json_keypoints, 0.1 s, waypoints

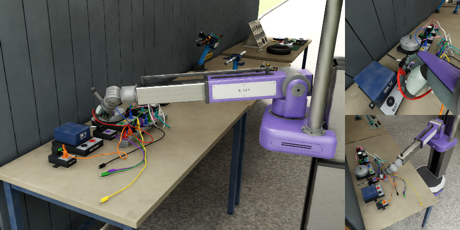R 910 122 143, 62 16 -77, 9 -99 -13, 0, tips 17 36 104, 22 59 104, 7 32 70, -8 29 63, -17 31 56. Base. Camera 87 1556 805, 27 -89 -37, -95 -30 1
{"arm": {"points": [836.1, 103.3, 236.0, 909.3, 131.8, 144.7, 911.1, 112.0, 142.2], "thumb": [17.1, 35.6, 104.3], "index": [21.8, 59.2, 104.1], "middle": [7.0, 32.5, 69.5], "ring": [-7.9, 28.9, 63.4], "little": [-17.3, 31.0, 56.0]}, "base": [0.0, 0.0, 0.000]}

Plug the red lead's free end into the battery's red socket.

{"arm": {"points": [851.4, 108.7, 221.3, 924.7, 137.7, 130.2, 926.5, 117.5, 127.6], "thumb": [19.1, 46.9, 98.0], "index": [21.3, 49.1, 98.2], "middle": [7.1, 32.8, 69.1], "ring": [-8.0, 29.1, 63.0], "little": [-16.2, 31.4, 55.6]}, "base": [0.0, -0.5, 0.000]}
